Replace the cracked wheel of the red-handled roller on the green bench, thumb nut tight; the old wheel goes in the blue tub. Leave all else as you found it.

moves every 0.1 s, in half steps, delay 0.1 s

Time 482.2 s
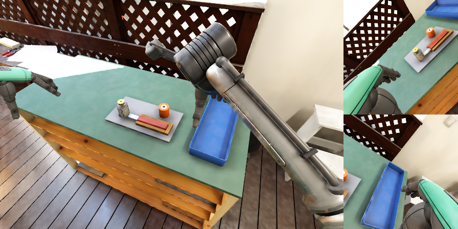C547 R521575325500600500556500583096t515488623i521606624m504606625r487607622l472604602e546546230 L400581339500600500444501417096t515512623i521394624m504394625r487393622l472396602e362588261

hold
B503501500
B511504500
L501500502 B521507500
B528510500
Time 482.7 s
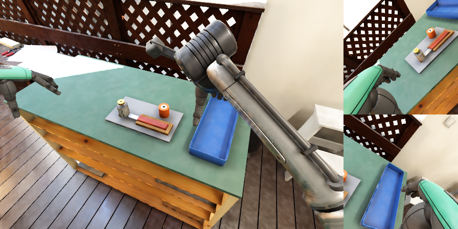C547 R522574328501600500556499583096t515488623i521606624m504606625r487607622l472604602e547546234 L401581342501600501444501417096t515512623i521394624m504394625r487393622l472396602e363588265

B530510500
B527509500
B520507500
hold
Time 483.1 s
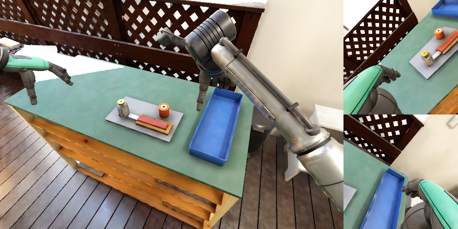C547 R526576342500600499556500583096t515488623i521606624m504606625r487607622l472604602e550546246 L404582355500600500444500417096t515512623i521394624m504394625r487393622l472396602e366588277

hold
hold
hold
hold
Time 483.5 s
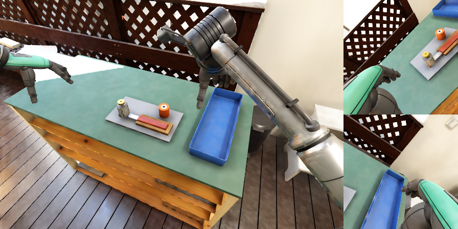C547 R525575340500600500556500583096t515488623i521606624m504606625r487607622l472604602e550546246 L404581354500600501444501417096t515512623i521394624m504394625r487393622l472396602e366588277

hold
hold
hold
hold
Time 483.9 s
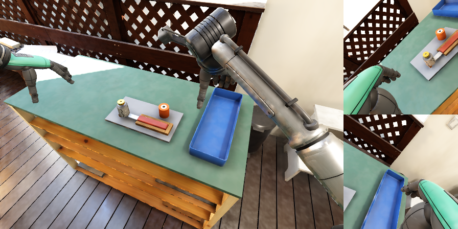C547 R525575341500600500556500583096t515488623i521606624m504606625r487607622l472604602e550546246 L404582355500600500444500417096t515512623i521394624m504394625r487393622l472396602e366588277

hold
hold
hold
Li498500500m500512501r500507501l500501500
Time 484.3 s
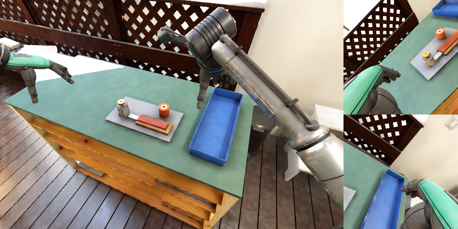C547 R525575341500600500556500583096t515488623i521606624m504606625r487607622l472604602e550546246 L404581355500600500444500417096t515512623i521394624m504394625r487393622l472396602e366588277

Li496500500m500543488r500533498l502518507
Li495500500m501558464r502561474l505549500
Lm502543455r502554453l507562474
Li498500500m502519466r504530452l505543455
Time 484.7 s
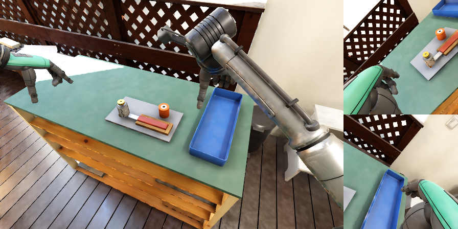C547 R525575341500600500556500583096t515488623i521606624m504606625r487607622l472604602e550546246 L404581355500600500444501417073t515512623i516396624m505452593r489454597l475446601e366588277

Lr502507473l503514462
Lm500502493r500501491l501500480
Lm500501495r500500495
L502500499m500500497l501500496
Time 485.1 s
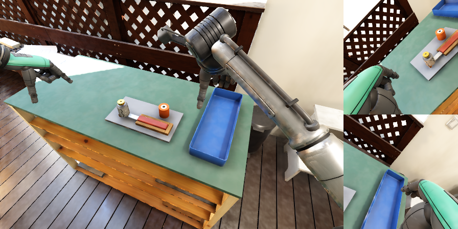C547 R525575341500600500556500583096t515488623i521606624m504606625r487607622l472604602e550546246 L404581355500600500444501417072t515512623i515395624m506457576r490460569l479461561e366588277

L512502504500506500500
L534508511499516498500l500500499
L556512520499528496500e513496531
L577518525499538496500e521494541
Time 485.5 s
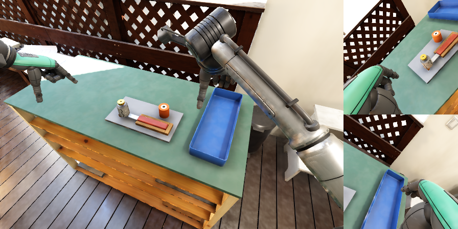C547 R525575341500600500556500583096t515488623i521606624m504606625r487607622l472604602e550546246 L410583357501600500435501424072t515512623i515394624m506456575r490460567l479461559e367587280

L594522526501546497500e522488549
L602526523501550497500
L601530521501552497500
L592532520502548499500e523476551
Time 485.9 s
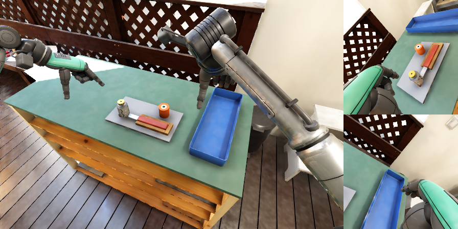C547 R525575341500600500556500583096t515488623i521606624m504606625r487607622l472604602e550546246 L430588362502600499413501450072t515512623i515394624m506456575r490460567l479461559e372584292

L580532516502542499500e518474545
L562530514503536501500e515474537
L546526511503528501500e513480529
L531520508503518501500e507484521
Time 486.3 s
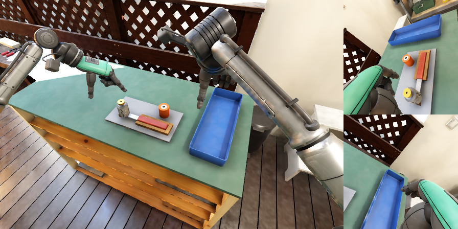C547 R525575341500600500556500583096t515488623i521606624m504606625r487607622l472604602e550546246 L444595366500600499403500475072t515512623i515394624m506456575r490460567l479461559e375578300

L518512504502510499500e504492511
Le499496504
L500502500
hold
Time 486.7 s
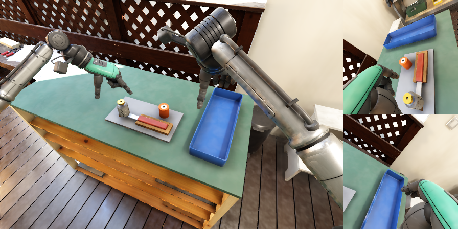C547 R525575341500600500556500583096t515488623i521606624m504606625r487607622l472604602e550547246 L446597367500600500402500479072t515512623i515394624m506456575r490460567l479461559e376577302

hold
R485506499500494500500 L503500501500518500500t500498501i500502501
R467514497501488502500 L503500501500534500500t500493502i500507502
R446524496501480502500 L504502505500540500500t500488501i500512501
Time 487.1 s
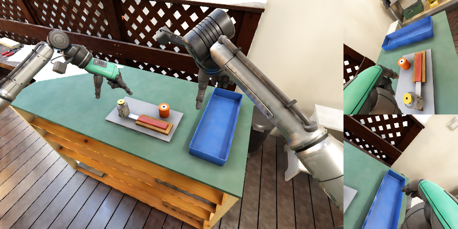C547 R522576341500600500552500585096t515488623i521606624m504606625r487607622l472604602e550548246 L446597367500600500400500491068t515510624i515398625m506456575r490460567l479461559e377577304

R431530497500476500500 L505506507500540500500t500487501i500512501
R420536497500472500500 L505508509500540500500i500508498
R418536496500470500500 L506510511500540500500i500509490
R418536496500470500500 L508510510500540500500t500498496i500511483
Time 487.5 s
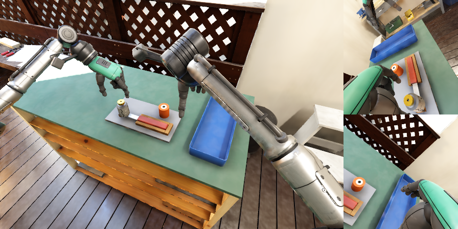C547 R507583340500600500535500594096t515488623i521606624m504606625r487607622l472604602e547552247 L447598369500600500402500519047t515497625i515413623m506456575r490460567l479461559e384574309

R418538497500470500500e481514511 L508512510500540500500t500494491i500510484
R422544501500468500500e480516509 L508514510500540500500t500489483i501509491
R430552500500468500500e479522507 L507516508500540500500t501490485i501503497
R442568499501478502500e479530501 L504516505500540500500t501489490i501504500
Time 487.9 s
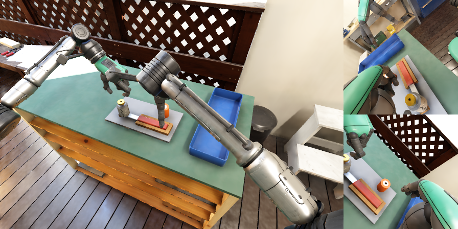C547 R490593339501600500513500599096t515488623i521606624m504606625r487607622l472604602e542556250 L449602371500600500412500547030t516486610i516426607m506456575r490460567l479461559e392571314

R460584500501488502500 L503518501500540500500t499500501i500502500r500499499
R478588499 L502518499500540500500t499498500i500506499m500500498r500499498l500500499e528478518
R494584500 L500520500500540500500t500497499i500502500m500500499r500499500l500500501e526478518
R500564500 L500518500500540500500t501499497l500500501e528476518
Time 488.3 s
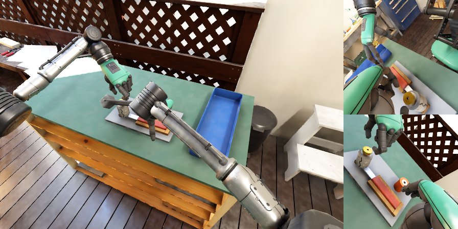C547 R485610339500600500507500600096t515488623i521606624m504606625r487607622l472604602e539563249 L449606371500600500429500570023t516481608i517430607m506456573r490460565l479461559e398567318

R500542500 L502516499500540500500t501498499m500500501r500500501e529474515
R500518500 L501516497500540500500t500500499i500501500e533476514
L499516498500538500500t500497499i500503499m500500499r500500498l500500498
L499514498500540500500t500497500i500499500m500500501r500500499l500500499e534480511
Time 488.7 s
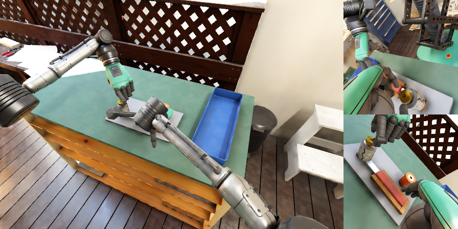C547 R485616339500600500507500600096t515488623i521606624m504606625r487607622l472604602e538565248 L449609371501600500451500587021t516479606i517431607m506456574r490459566l479461560e405563321

L500514500501540502500e534478511
L500512500501540502500m500500501r500500501e535478509
L501510497500540500500e532476507
L499508498500540500500e528472507
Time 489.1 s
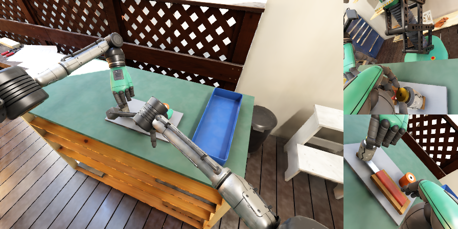C547 R485616339500600500507500600096t515488623i521606624m504606625r487607622l472604602e538565248 L449612371500600500479500598019t516477607i517429607m506456575r490460566l478461559e412558323

L499506498500540500500e528472507
L500504500500540500500
L500502500500536500500
L499502498500524500500
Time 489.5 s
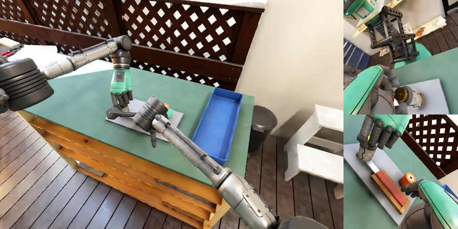C547 R485616339500600500507500600096t515488623i521606624m504606625r487607622l472604602e538565248 L449613371500600500507500600019t516477607i517429607m506456575r490460566l478461559e417554324

hold
hold
L500498500
R499500498 Lt501497500i500503500
R499510496 L502500499t501495500i500505500e499492503
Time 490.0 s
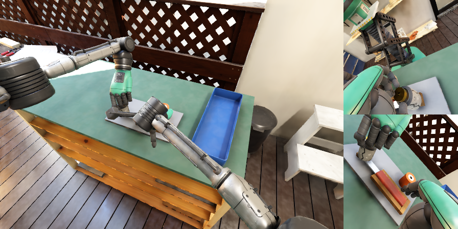C547 R485616339500600500507500600096t515488623i521606624m504606625r487607622l472604602e538565248 L449613371500600500511500599019t516477607i517429607m506456575r490460566l478461559e417553324

R497520492 L501500497
R497526492 Li500505500
R498524494 L499500498t500503500i501505500
R499520496 Lt500501499i500502499m500500499
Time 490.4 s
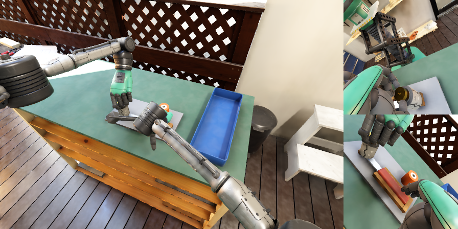C547 R484620338500600500507500600096t515488623i521606624m504606625r487607622l472604602e537568247 L449613371500600500511500599013t517473607i517434608m506457575r490460566l478461559e417552324

R499516498 L500502500500492500500t500498498i501503498m500500497r500500498l501500499
R500508500 L500502500500454500500t500494498i500503498r500500497l501500497
L501502502500412500500m500500497
L499500503500388500500t501494498i501506498m500500497r500500497l501500497
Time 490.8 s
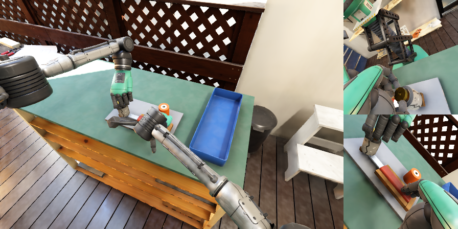C547 R484622338500600501507499600096t515488623i521606624m504606625r487607622l472604602e537569246 L449614370500600500490500599012t517473606i518435607m506456572r490460564l479461557e411554324

L499500503500382500500m500500497r500500497
L498500501500382500500m500500497l500500498e367510471
L498500501502382499500m500500497r500500497l500500498
L497500499501382497500m500500497l500500498
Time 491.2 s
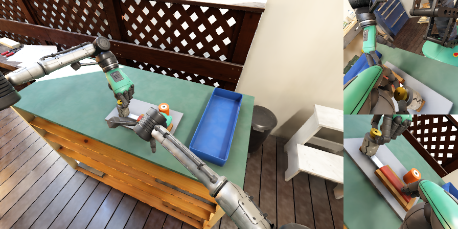C547 R484622338500600501507499600096t515488623i521606624m504606625r487607622l472604602e537569246 L449614371499600500420499560011t517472606i518435607m506456568r490460561l479461554e385556319

L499500498501384497500
Rm501501501 L499500498501394497500m500500497r500499498l500499498
L501500497501404497500
L501500497502410499500
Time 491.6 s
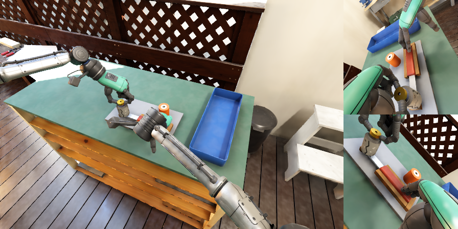C547 R484622338500600501508499600096t515488623i521606624m504606625r487607622l472604602e537569246 L448614372499600500401499485011t517472606i518435607m506456565r491459558l479460552e367551310

Rm501501500 L501500497500414500500t501495498m500499499r499499499l500499499
L503500497500418500500
L503500497502418499500
L503500497502414499500r500499499l500499500
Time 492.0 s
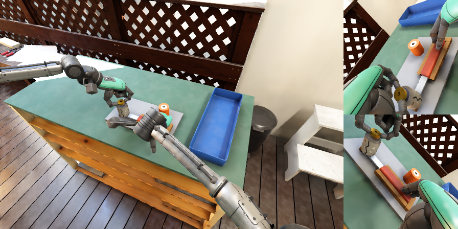C547 R484622338500600501508499600096t515488623i521606624m504607625r487607622l472604602e537569246 L447613371499600499427499432012t517472606i518435607m506455563r490458557l478459551e363547307

L503500497502410499500
L504500499503400501500
L504498499503390501500
Rm501500500 L504498499503384501500
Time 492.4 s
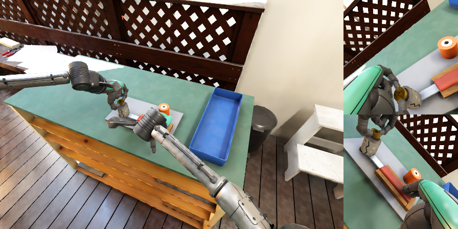C547 R484622338500600501508499600096t515488623i521606624m504607625r487607622l472604602e537569246 L447614371500600499486499401012t517472606i518435607m506455563r490458556l478458551e369554310

L504498499501382502500e591550535
Rm501499500 L504498499501382502500
L504498499501384504500
L505500496499396503500e599526520
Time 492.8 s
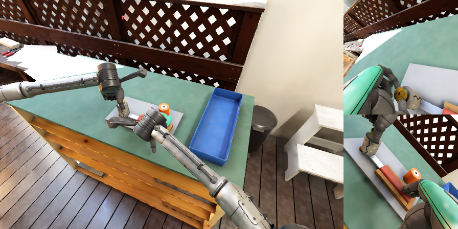C547 R484622338500600501508499600096t515488623i521606624m504607625r487607622l472604602e537569246 L448614370501600500563499423012t517472606i518435607m506455563r490458556l478458551e388564317

L505500496499410503500e579476531
R499504498m500499501 L504498499499420503500t501496499i500505499e562438537
L503496501501440502500t500499500i500502500e546442528
Rm500498501 L503496501501462502500t500501500i501500500e529466515
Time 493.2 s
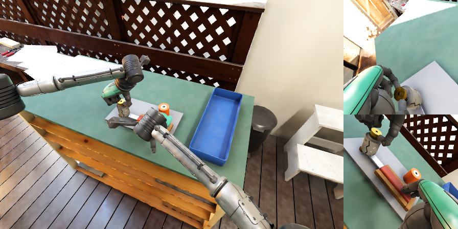C547 R484622338500600501508499600096t515488623i521606624m504607625r487607622l472604602e537569246 L448614370501600500597499475012t517472606i517434608m506455563r490458556l478458551e400556323

Lt500502500i500499500
L500500500t500502499i500499499
Lt500503500i500498500
Lt500504500i500497499
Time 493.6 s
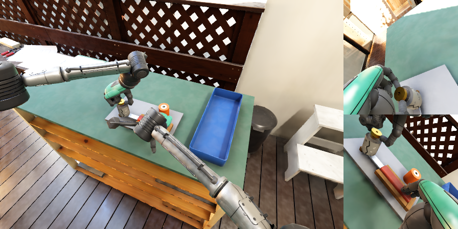C547 R484622338500600501507499600096t515488623i521606624m504607625r487607622l472604602e537569246 L448613370500600500599500485015t517474606i517432608m506455563r490458556l478458551e402555323

Rm500498501 L500500500500498500500
L500500500500506500500i499498500m500501504r500501502l501502502
Rm500497501 L499500503500546500500m500500506r500502506l500501503
L499500503500590500500m500500506l501502506
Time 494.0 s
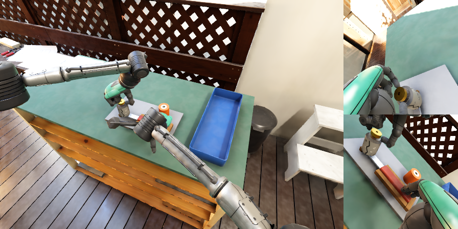C547 R484622338500600501507499600096t515488623i521606624m504607625r487607622l472604602e537569246 L448613370500600500598500481020t517477606i517429607m506456565r490458558l478459552e399554323

L496500501500612500500m500500506l500500504e412470487
Rm500497500 L496500501498616501500m500501505r500500502l500500502
L498500501498616501500r500500502l500500502
L500502500500616500500m500500502r500500502
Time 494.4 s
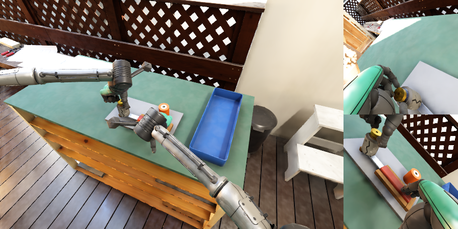C547 R484622338500600501507499600096t515488623i521606624m504607625r487607622l472604602e537569246 L448613371500600500556500417020t517478606i517429608m506457573r490460563l478460557e381549319

L500500500499616498500r500500502
L499500503499614498500r500500502l500500501
L499498503499606498500
L501500502499598498500
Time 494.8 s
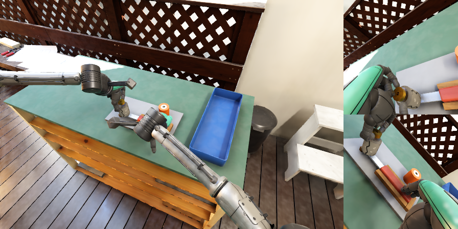C547 R484622338500600501507499600096t515488623i521606624m504607625r487607622l472604602e537569246 L448614371499600500477499403020t517478606i517429608m506456574r490460565l478460559e366544311

Rm501497501 L501500502499590496500l501501501
L499500504499582496500
L499498504499576498500
Rm500496502 L501498504499574498500e512498510
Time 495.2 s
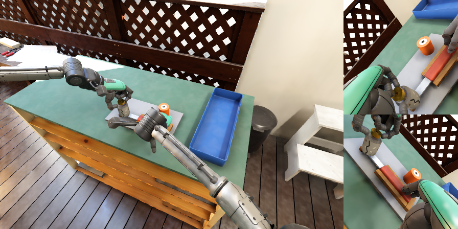C547 R484622338500600501507499600096t515488623i521606624m504607625r487607622l472604602e537569246 L448614371499600500424499435020t517478606i517429608m506456574r490460566l479461560e364542309

L501500504499576498500
L501500504500578500500
L502500499498586501500
L504498499499600498500
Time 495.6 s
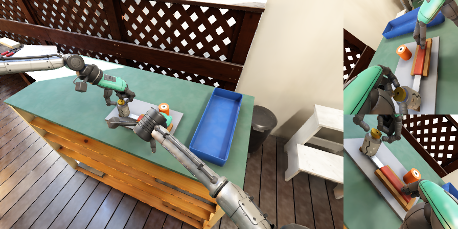C547 R484622338500600501507499600096t515488623i521606624m504607626r487607622l472604602e537569246 L448614371499600500401499484020t517478606i517429608m506456574r490460566l479461560e370544313

L504500499499612498500
L504500499499616498500e608520546
Rm501496500 L502500499498618501500
L502498499501618502500
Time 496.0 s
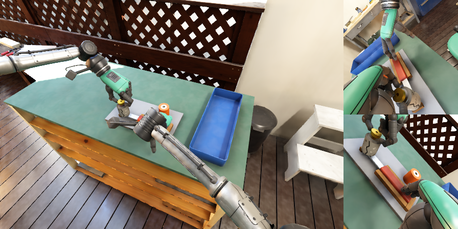C547 R484622338500600501507499600096t515488623i521606624m504606626r487607622l472604602e537569246 L449614371501600500419501558020t517478606i517429608m506456574r490460566l479461560e390549322

L501500497499618503500
L499500498499618503500
Rm500497501 L499498498501600502500t501495500i501505500
L498498501501566504500
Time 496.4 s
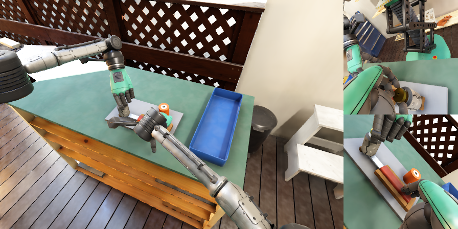C547 R484622338500600501507499600096t515488623i521606624m504606625r487607622l472604602e537569246 L449614370502600499489501599020t517477606i517429608m506456574r490460566l479461560e413549325

L496498501501534504500t500496500i500505500
L498500501t499502500i500505500
Li500501500
Lt500499499i500502499
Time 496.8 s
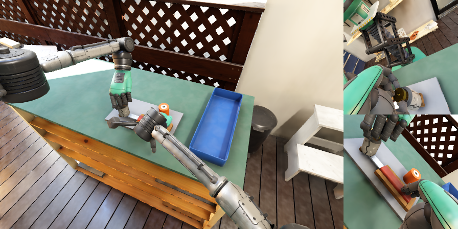C547 R484622338500600501507499600096t515488623i521606624m504606625r487607622l472604602e537569246 L449614370500600500511500599015t517476607i517435608m506456574r490460566l479461560e417549325

Lt501495499i501504498m500500497r500500497l500500498
Li501503498l501500497
L500500500500480500500t500496499i501505498m500500497r500500497e486494503
L501500502500436500500t500496499m500500497r500500497l501500497
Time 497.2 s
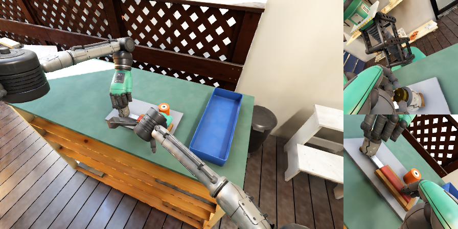C547 R484622338500600501507499600096t515488623i521606624m504606625r487607622l472604602e537569246 L449614370500600500510500600013t517474606i518435607m506456571r490460563l479461557e416549325

L499500503500400500500m500500497r500500497
L499500503500384500500t500496498i500505498m500500497r500500497l500500498
L498500501502382499500i501506498m500500497r500500497l500500498e364498483
L498500501502382499500t500495498i501507498m500500497l500500498
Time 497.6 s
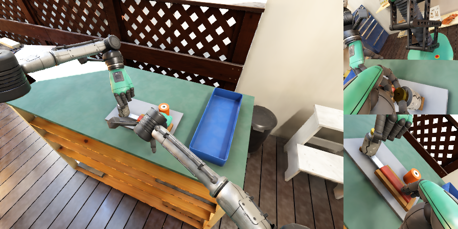C547 R484622338500600501507499600096t515488623i521606624m504606625r487607622l472604602e537569246 L449614371499600500444499583012t517473606i518435607m506456568r490460560l479461555e395549323

L498500501501382497500m500500497r500499498l500499498
L498500501501382497500m500500497r500499498
L497500499501388497500t501496498m500499498l500499499e406470457
L497500499501402497500
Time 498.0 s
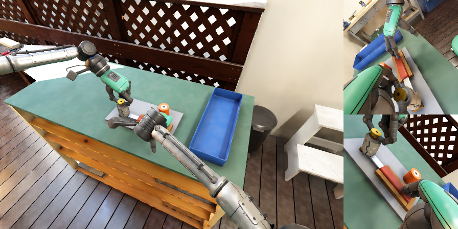C547 R484622338500600501507499600096t515488623i521606624m504606625r487607622l472604602e537569246 L448614371499600500401499514012t517472606i518435608m506456564r490459557l479460552e372545315

L497500499502412499500m500499499r499499499l500499499
L497500499500418500500
L497500499502422499500
L497502499502424499500r500498499l500499499
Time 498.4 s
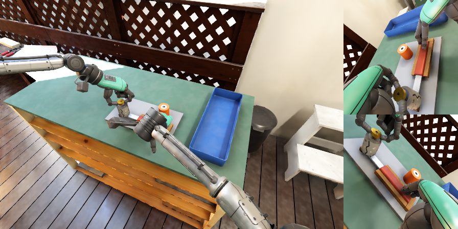C547 R484622338500600501507499600096t515488623i521606624m504606625r487607622l472604602e537569246 L448613371500600499412499453012t517472606i517435608m506455563r490459556l478459551e364542310

Rm500497501 L499500498502422499500
L500500500501420502500
L500500500503416501500
L500500500503406501500
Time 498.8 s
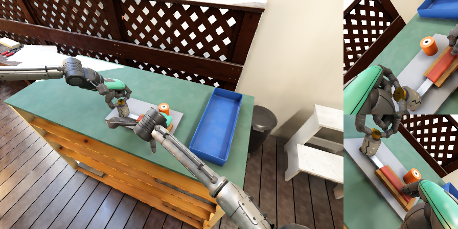C547 R484622338500600501507499600096t515488623i521606624m504606625r487607622l472604602e537569246 L448614371500600499450499414012t517472606i517435608m506455563r490457556l478458550e365542310

L500500500503394501500
Rm500497501 L500498500501386502500
L500498500501382502500
L502500499501382502500e595528540
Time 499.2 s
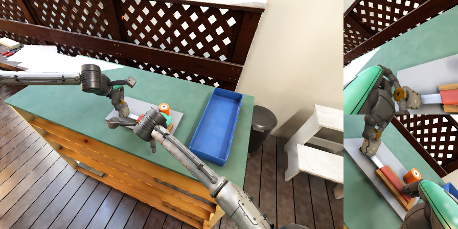C547 R484622338500600501507499600096t515488623i521606624m504606625r487607622l472604602e537569246 L447613371501600499522499403012t518472606i517435608m506455563r490457556l478458550e377548317

L502500499501382504500
L502498499501382504500
L501498497499384503500i501506498e596524519
Rm500496500 L501498497499408503500t500498499i501503499
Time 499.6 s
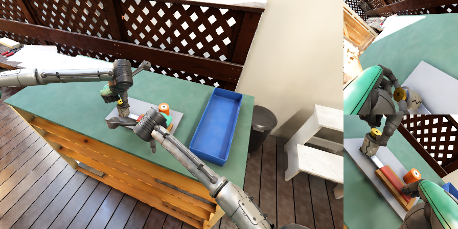C547 R484622338500600501507499600096t515488623i521606624m504606626r487607622l472604602e537569246 L448614370501600501587499452012t518472606i517435608m506455563r490457556l478458550e396554323

L502498499499444503500t500501500i500501500
L500500500501476502500i500499500
Rm499497501 L500500500500492500500t500502500i500499500
Lt500502500i500498500
